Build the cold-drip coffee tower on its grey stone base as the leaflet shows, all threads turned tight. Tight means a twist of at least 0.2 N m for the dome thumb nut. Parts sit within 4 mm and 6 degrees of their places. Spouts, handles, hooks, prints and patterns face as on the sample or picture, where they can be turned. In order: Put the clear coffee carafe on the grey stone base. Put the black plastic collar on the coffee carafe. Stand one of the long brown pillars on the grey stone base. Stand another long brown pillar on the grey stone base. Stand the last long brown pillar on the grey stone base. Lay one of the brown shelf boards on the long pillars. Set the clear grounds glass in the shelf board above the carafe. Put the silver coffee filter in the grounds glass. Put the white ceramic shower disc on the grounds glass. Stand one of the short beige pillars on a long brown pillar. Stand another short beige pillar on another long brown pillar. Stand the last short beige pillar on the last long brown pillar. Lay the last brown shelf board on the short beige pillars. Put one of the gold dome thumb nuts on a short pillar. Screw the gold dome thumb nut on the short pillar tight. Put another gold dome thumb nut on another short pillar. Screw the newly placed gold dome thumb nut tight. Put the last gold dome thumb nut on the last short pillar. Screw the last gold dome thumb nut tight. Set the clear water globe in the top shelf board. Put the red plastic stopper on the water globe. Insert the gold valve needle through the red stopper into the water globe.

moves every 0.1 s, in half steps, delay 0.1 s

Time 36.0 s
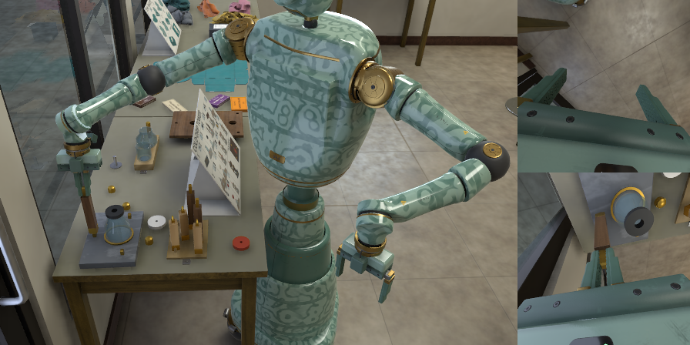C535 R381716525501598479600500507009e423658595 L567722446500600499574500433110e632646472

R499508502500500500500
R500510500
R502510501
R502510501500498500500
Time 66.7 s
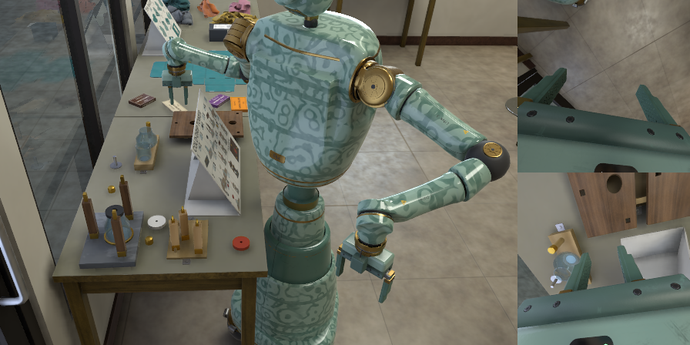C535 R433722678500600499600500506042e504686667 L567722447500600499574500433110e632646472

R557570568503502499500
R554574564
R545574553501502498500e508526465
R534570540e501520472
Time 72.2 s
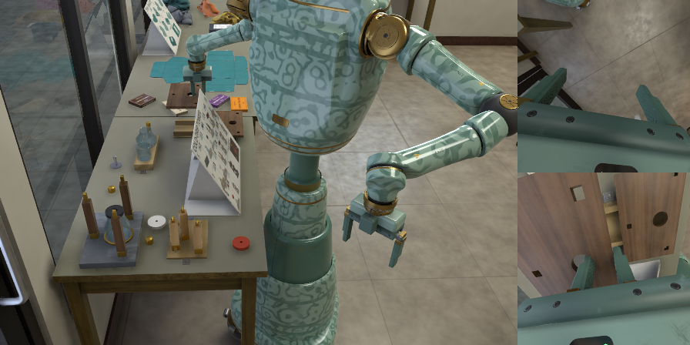C535 R445724697500600500600500507029e508639682 L570692448500600500576500434110e636618478

L501496506 B483488550
B480485560
B477483567
B476482572
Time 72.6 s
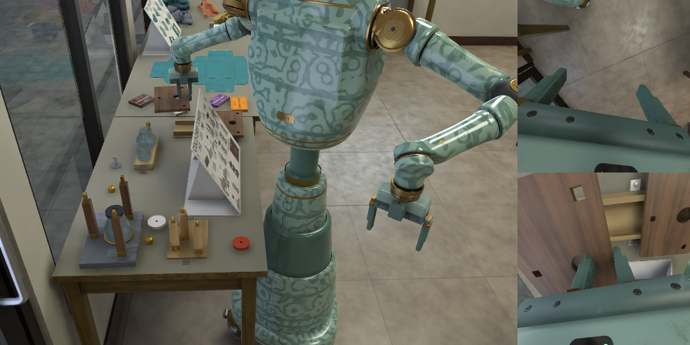C535 R431724691500600500598500521029e497639684 L588692461500600499584500445110e648618497

R500498500 B476482573
B477482570
B478484564
B481486555
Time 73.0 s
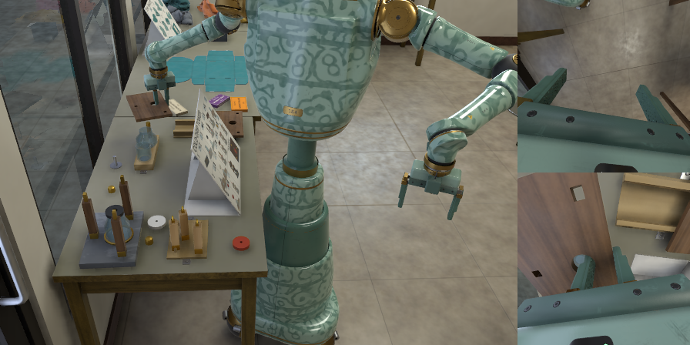C535 R410724677500600500591500541029e476639684 L613692486500600499593500464110e664618534

B485489545
B490492532
B494496517
hold
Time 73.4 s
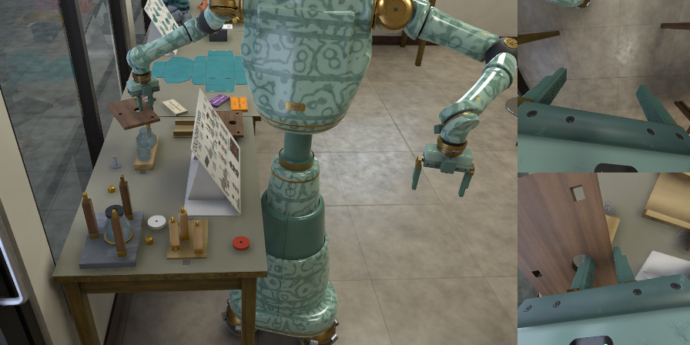C535 R398724665500600500584500554029e462639681 L626692506500600499598500479110e670618561

hold
hold
hold
hold
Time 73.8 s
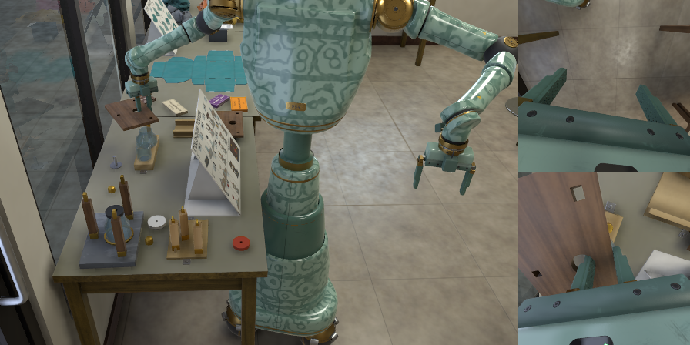C535 R398724665500600500584500554029e462639682 L627692506500600499598500479110e670618561

R500494479e503512494
R501488456e508528485
R500484429e508544473
R501480409e504556461
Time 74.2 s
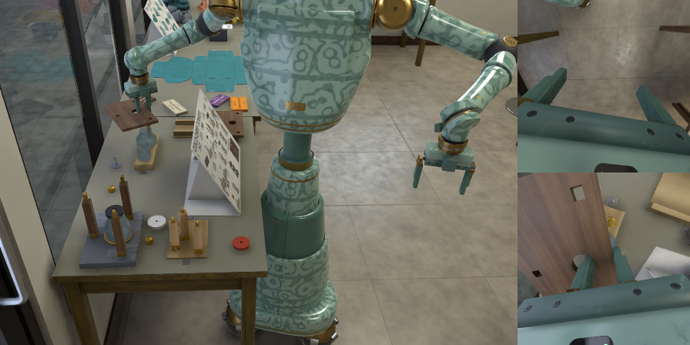C535 R398722658500600500584500554029e463645678 L627692506500600499598500479110e670618561

R498476396e489544463
R497476394e470522471
R498476392e458512473
R500476391e454510470
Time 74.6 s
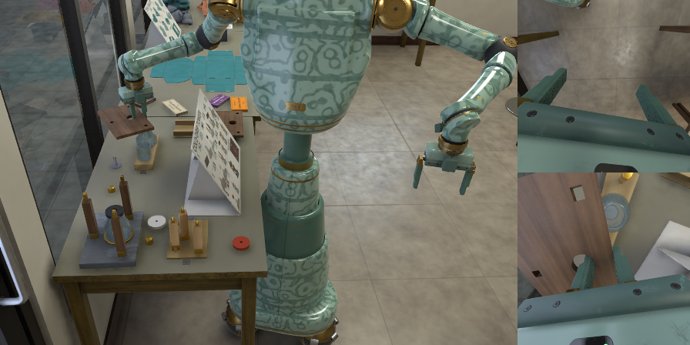C535 R398718636500600501584500554029e458651671 L627692506500600499598500479110e670618561

R500476391e449510464
R498476392e446508459
R498476392e437498459
R500476391e432492455
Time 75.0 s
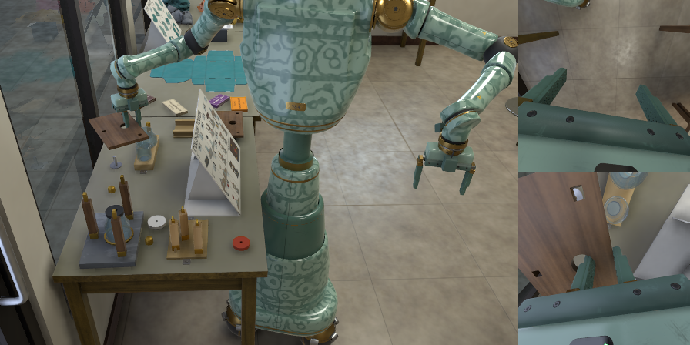C535 R398713612500600501584500554029e446652663 L627692506500600499598500479110e670618561

R501476393e435496444
R499476394e441498437
R501476393e441498429
R501474393e446496422
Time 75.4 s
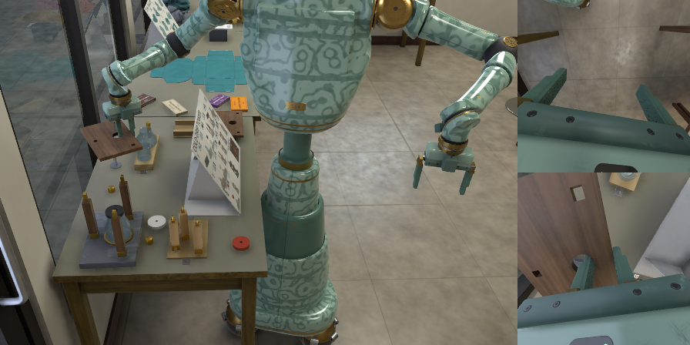C535 R397708589500600501584499554029e432651649 L627692506500600499598500479110e670618561

R500474391e452494417
R498474392e459494411
R499476394498506501500e468498408
R499478398498512501500e480500408
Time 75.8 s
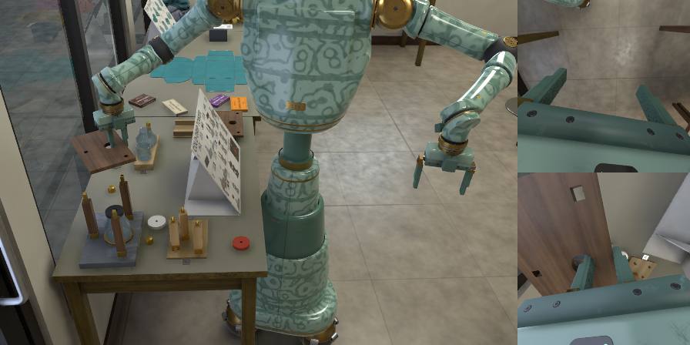C535 R397704568500600501584499554029e424650635 L627692506500600499598500479110e670618561

R500484409498522501500e493504415
R502490419496532502500
R501500427496536502500
R502512433498536501500
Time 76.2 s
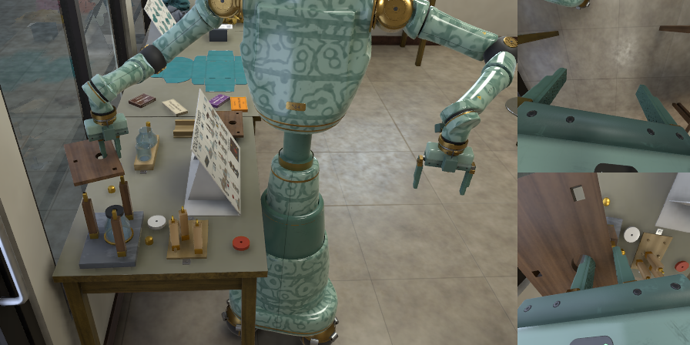C535 R397701546500600501593500536029e422651612 L627692506500600499598500479110e670618561

R503530442498536501500
R502546453498534501500
R502546474498524501500
R502536492498512501500
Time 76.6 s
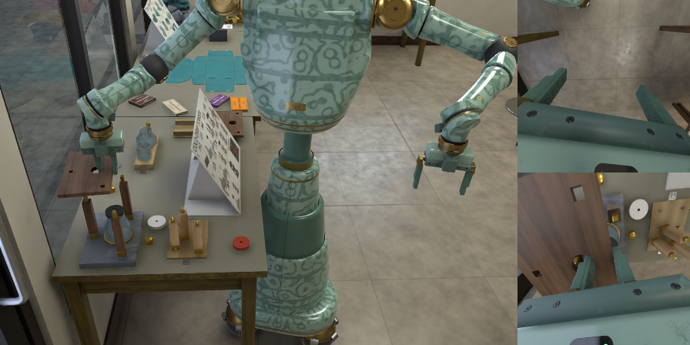C535 R397708535500600501599500511029e426653601 L627692506500600499598500479110e670618561

R502522499498506501500
hold
hold
hold
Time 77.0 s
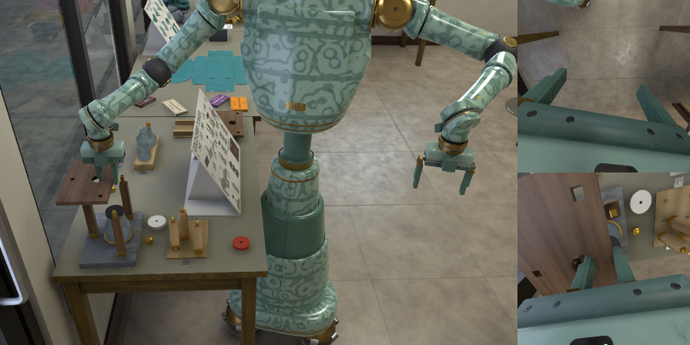C535 R397712534500600500600500507029e427654600 L627692506500600499598500479110e670618561

R514500492
R527502483
R535504476500498500500
R539506475500496500500
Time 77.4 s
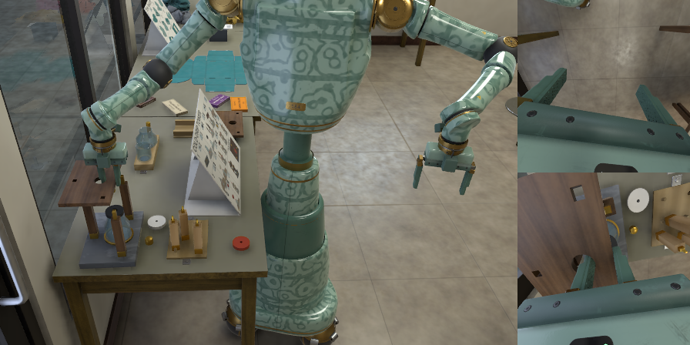C535 R400713532500600500600500507029e428655599 L627692506500600499598500479110e670618561

R530510479
R520512487498498501500
R509506495
hold
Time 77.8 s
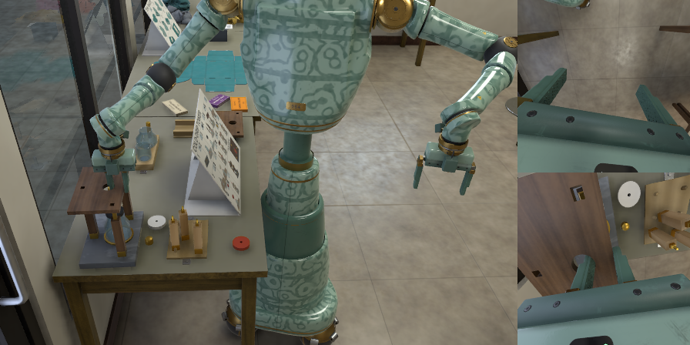C535 R407715528500600500600500509029e431656596 L627692506500600499598500479110e670618561

R500498500
R500498500501500502500
hold
hold
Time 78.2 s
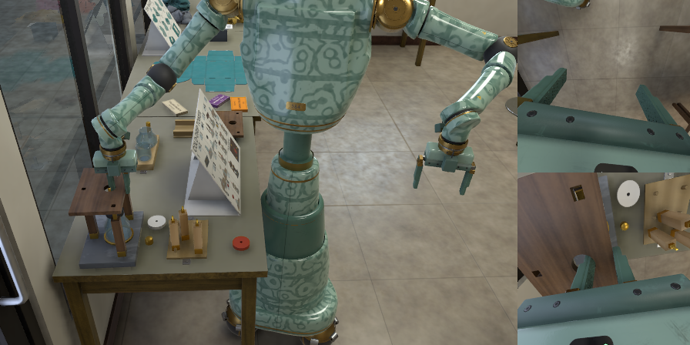C535 R407715528499600500600501509029e431656596 L627692506500600499598500479110e670618561

R498502501
R497504499
R497506499
R500508500
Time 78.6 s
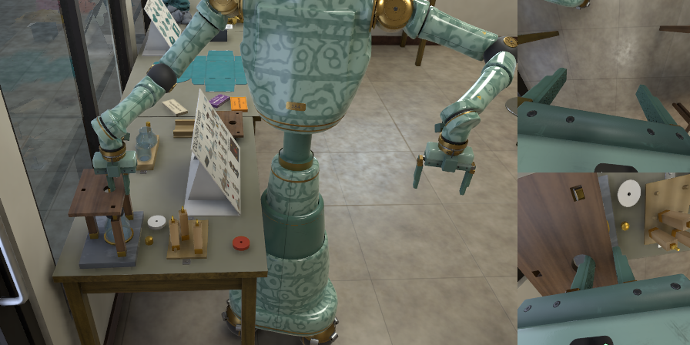C535 R406716527499600500600501509029e431656595 L627692506500600499598500479110e670618561

R501510502
R502512504
R502514504
R500498500501500497500
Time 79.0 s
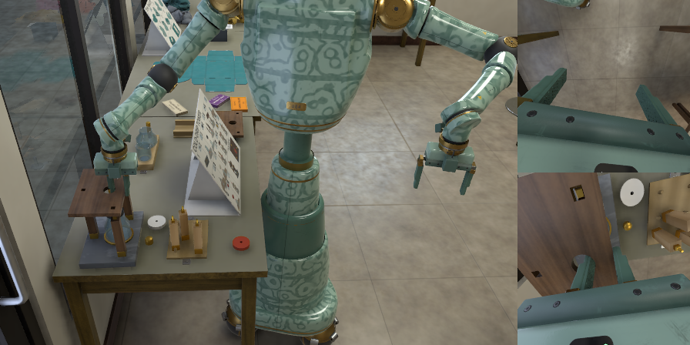C535 R406718527496600500599504509029e432657596 L627692506500600499598500479110e670618561

hold
hold
hold
hold
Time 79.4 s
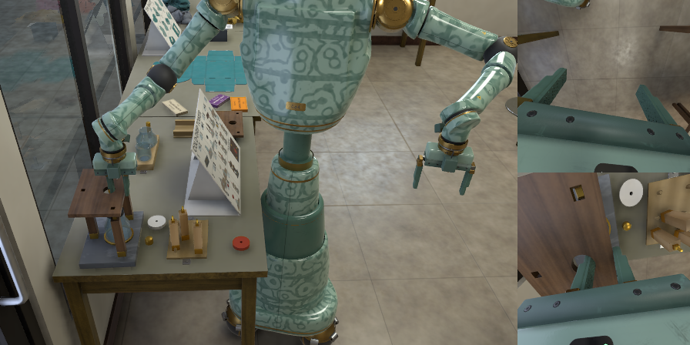C535 R406717527498600500600502509029e431657595 L627692506500600499598500479110e670618561

hold
R500498500502500499500
R501498502
R501500502
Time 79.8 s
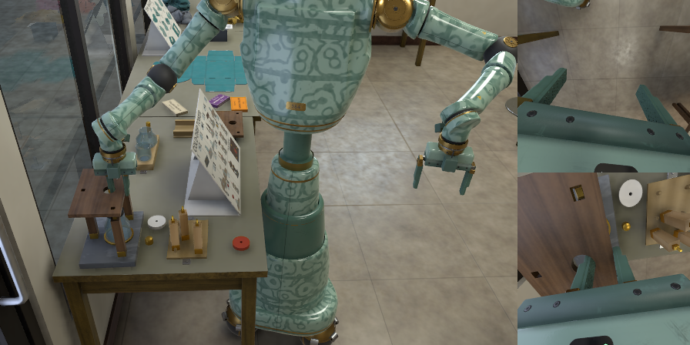C535 R406717527499600501600501509029e432656595 L627692506500600499598500479110e670618561

hold
R500500500499500498500
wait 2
R499486503
R497470504
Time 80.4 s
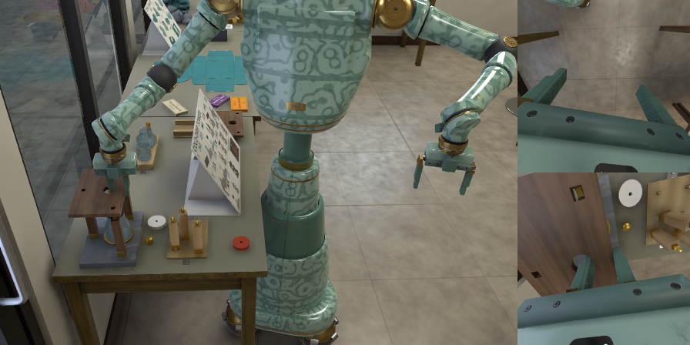C535 R406717527499600500600501509029e432656595 L627692506500600499598500479110e670618561

R490454507498500496500
R486446512497500495500
R477438517
R474434519
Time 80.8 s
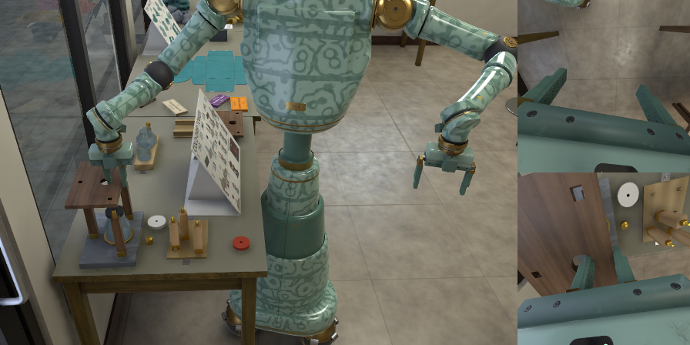C535 R404709529502600499600498509029e428654597 L627692506500600499598500479110e670618561

R474434519
R474438519
R478450514
R485462510
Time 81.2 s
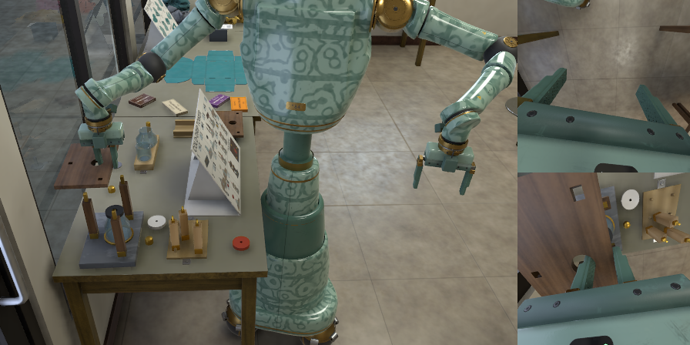C535 R399695533502600499600498509029e422649601 L627692506500600499598500479110e670618561

R494480506
hold
R500498500
hold
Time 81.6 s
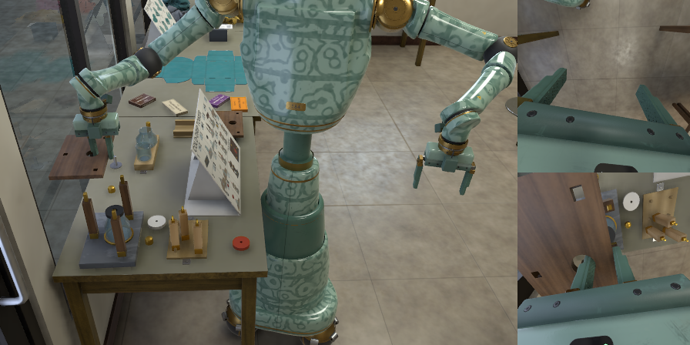C535 R397690534502600499600498509029e420647602 L627692506500600499598500479110e670618561

R500502500
R501516502
R501532502e516518496
R500548500
R500560500
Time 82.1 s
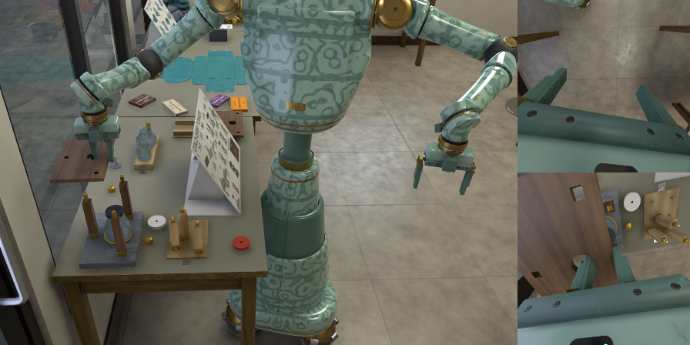C535 R397695534503600499600497509029e423650601 L627692506500600499598500479110e670618561

R501566502
R501564502
R501550502
R502534499
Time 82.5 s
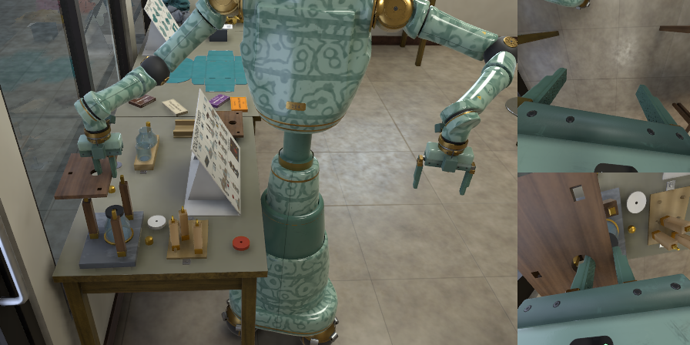C535 R397708534503600499600497509029e426653600 L627692506500600499598500479110e670618561

R500516500
hold
hold
hold
R514500492
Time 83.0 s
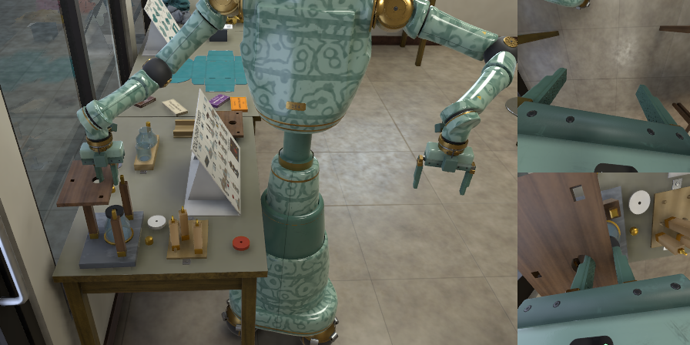C535 R397713534502600499600498509029e427654600 L627692506500600499598500479110e670618561

R527502483
R535502476
R536502474
R530506479
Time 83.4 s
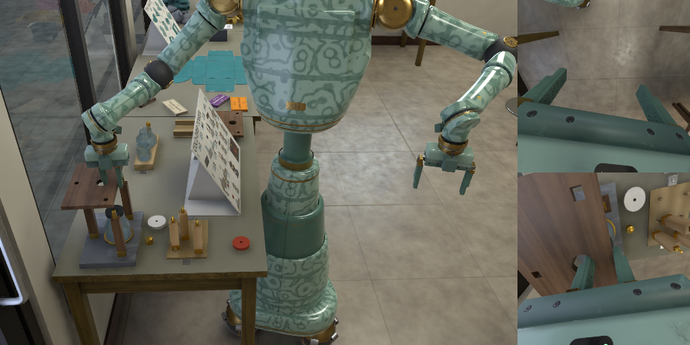C535 R402713531502600499600498509029e429655598 L627692506500600499598500479110e670618561

R518510488
R509506495
R504500498
hold
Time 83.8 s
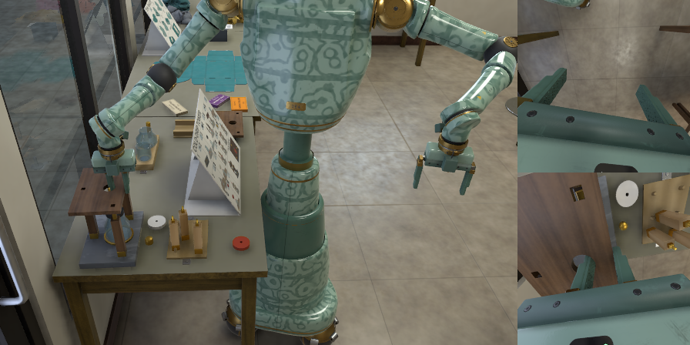C535 R406715528502600499600498509029e431656596 L627692506500600499598500479110e670618561

hold
R500500500
R500502500499502503500
R500506500
R500508500
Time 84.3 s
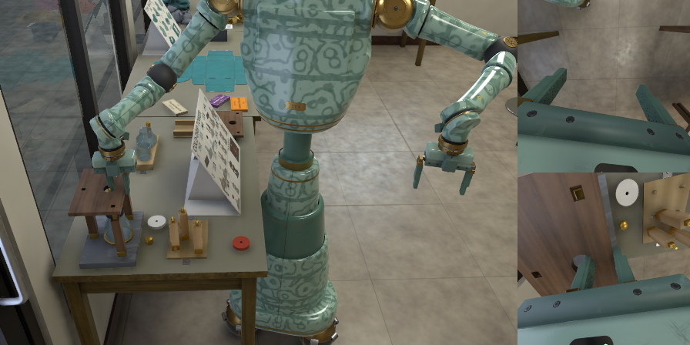C535 R406716527501600499600499508029e432657596 L627692506500600499598500479110e670618561

R498508501
R500508500
R501510502500500500500
R500508500
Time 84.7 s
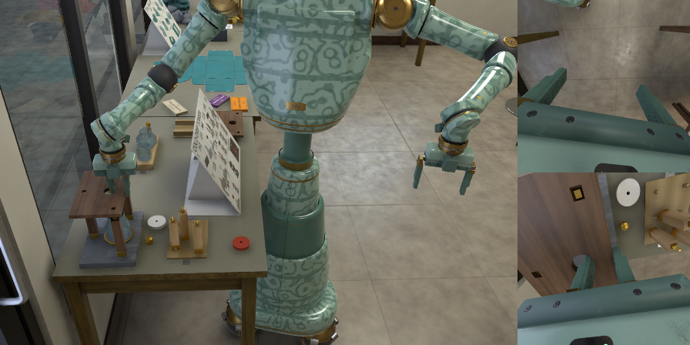C535 R406719528501600499600499508029e432657595 L627692506500600499598500479110e670618561

R501508502
R501506502
R501508502
R503508501
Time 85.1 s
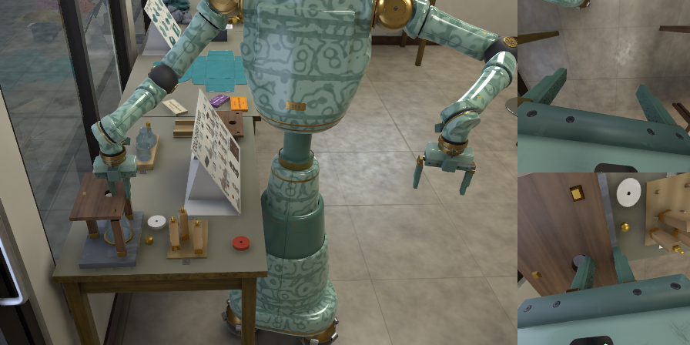C535 R406721528501600499600499508029e433657595 L627692506500600499598500479110e670618561

R503508501
R501508502
R500508500
R500508500
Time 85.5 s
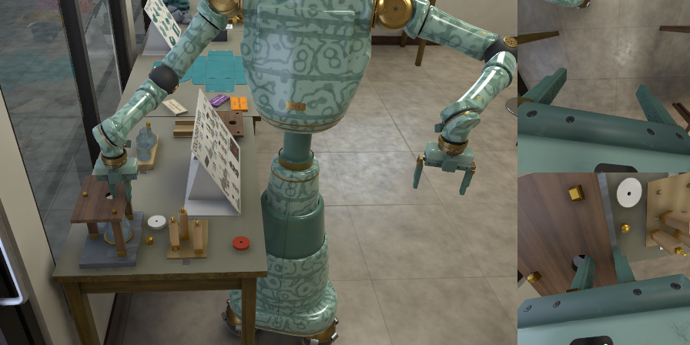C535 R407723528501600499600499508029e433657595 L627692506500600499598500479110e670618561

R500508500
R501508502
R501510502
R500498500
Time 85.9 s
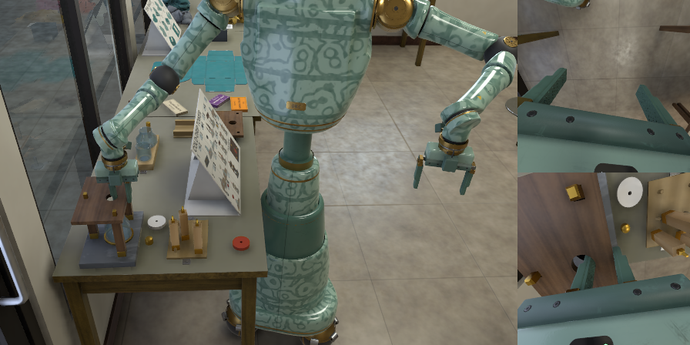C535 R407724528501600499600499508029e433657594 L627692506500600499598500479110e670618561

hold
hold
hold
hold
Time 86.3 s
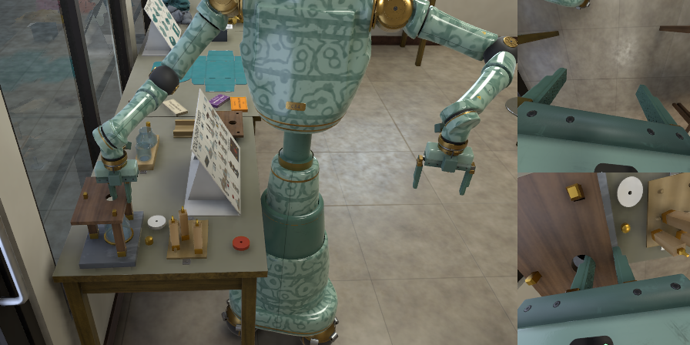C535 R407724528501600499600499508029e433658594 L627692506500600499598500479110e670618561

hold
R498500501500500500512
hold
R501500502
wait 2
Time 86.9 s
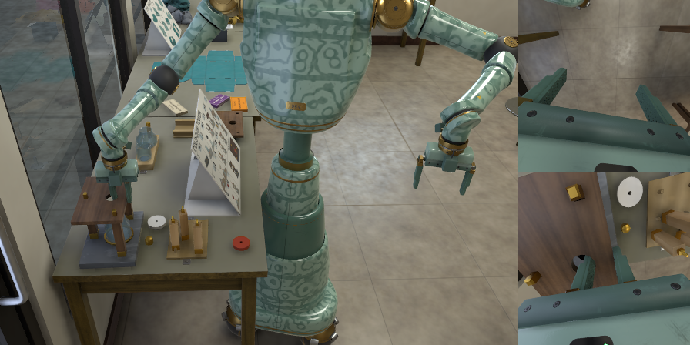C535 R407724528501600499600499508029e433658594 L627692506500600499598500479110e670618561

hold
hold
R500488500
R498474501
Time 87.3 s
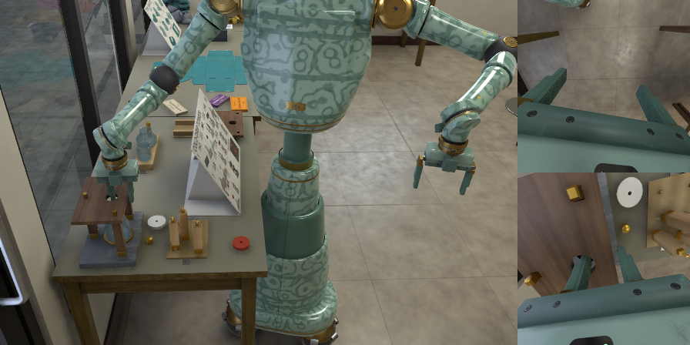C535 R407723528501600499600499508041e433658595 L627692506500600499598500479110e670618561

R499458510
R499446523
R495448550500502500500
R494460581
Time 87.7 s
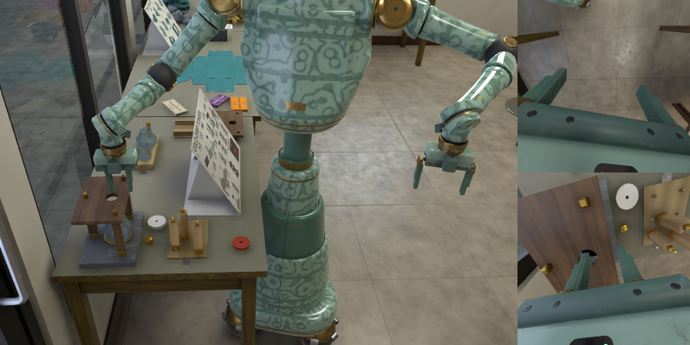C535 R406713533501600499600499508041e429657602 L627692506500600499598500479110e670618561

R491472601502504499500
R491480609502504499500e480484609
R493484613502504499500e489480610
R493488613502504499500e497476608
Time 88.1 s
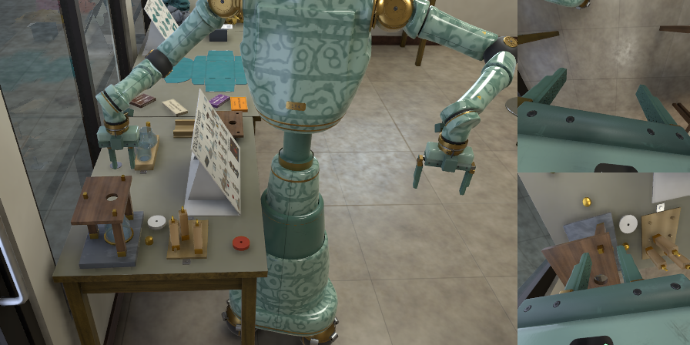C535 R405708556501600499600499505041e425654626 L627692506500600499598500479110e670618561

R490494612502504499500e509478604
R491502614502504499500e522484599
R493512613502504499500e535490595
R493518613503504501500e547494586
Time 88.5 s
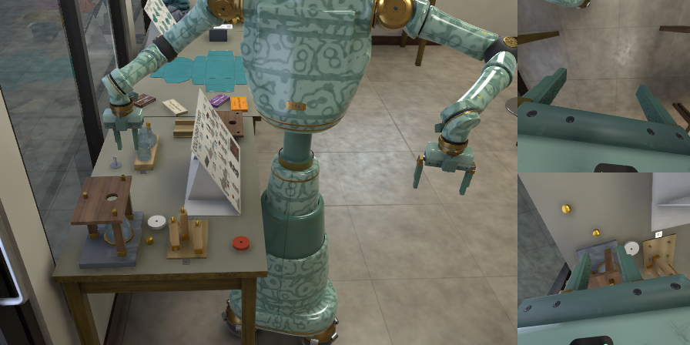C535 R403707576501600499600499503041e427650642 L627692506500600499598500479110e670618561

R492526611501504502500e555498577
R492534607500504500500e559502566
R494540606502504499500e560504556
R493544604503504501500e560502547
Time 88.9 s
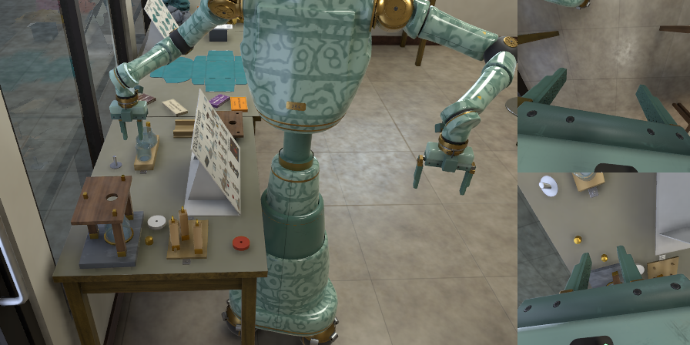C535 R402714600501600499600499500041e439650659 L627692506500600499598500479110e670618561

R492546602501504502500e556500540
R493546600501504502500e551500531
R495552591e543504520
R496558580e534510509
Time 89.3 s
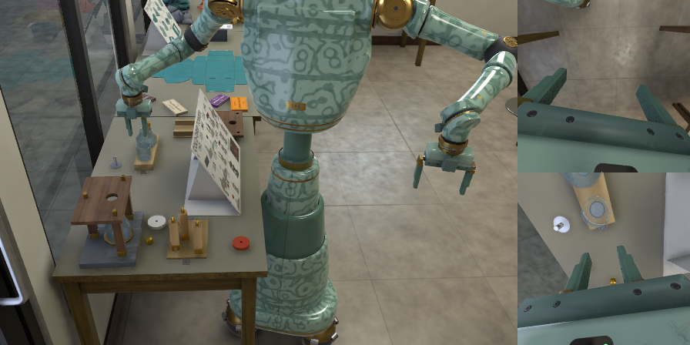C535 R400725624500600500600500497041e453651669 L627692506500600499598500479110e670618561

R496554552500502500500
R499542523
R499526507
hold
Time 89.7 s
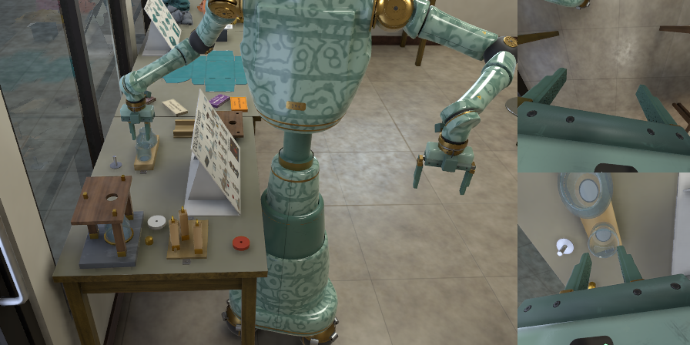C535 R400735632501600500600499497041e456653669 L627692506500600499598500479110e670618561

hold
hold
hold
R500500500500500500531
hold
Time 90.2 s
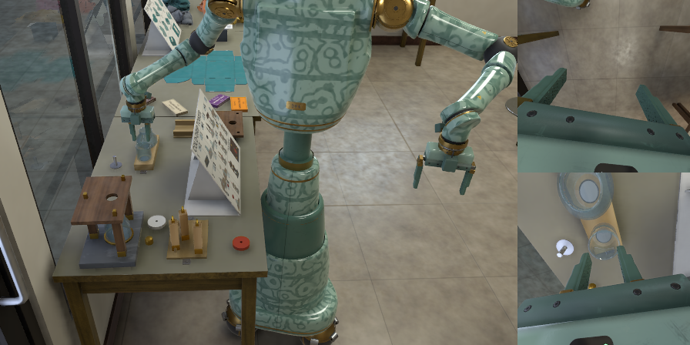C535 R400735632500600500600500497052e456653668 L627692506500600499598500479110e670618561

hold
hold
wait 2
R500504500
R502518504503502501500
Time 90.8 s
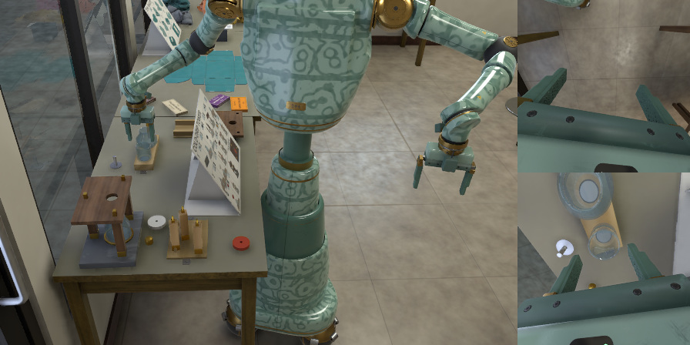C535 R400735632500600500600500496072e456653668 L627692506500600499598500479110e670618561

R503534505
R504544503
R500546500
R500538500
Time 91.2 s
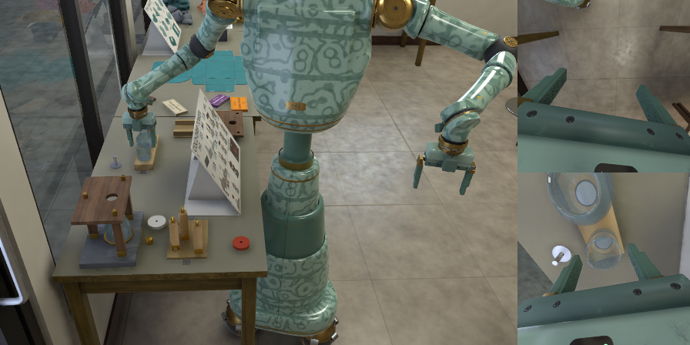C535 R400743632500600501600500496072e456656665 L627692506500600499598500479110e670618561

R500524500
hold
R500502500
hold
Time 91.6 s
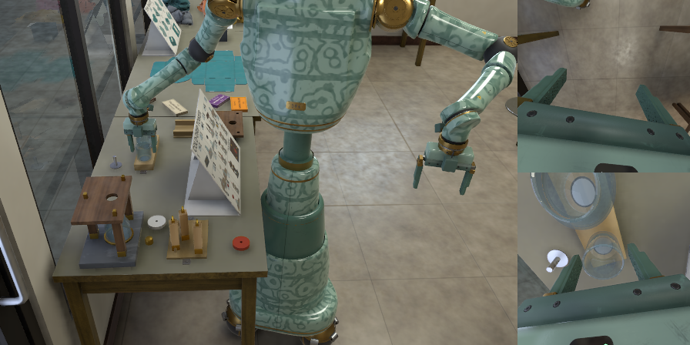C535 R400748632500600501600500496072e456658662 L627692506500600499598500479110e670618561

hold
R500500500500500500460
R500500500500500500460
R501498502500500500460
R501498502500500500490
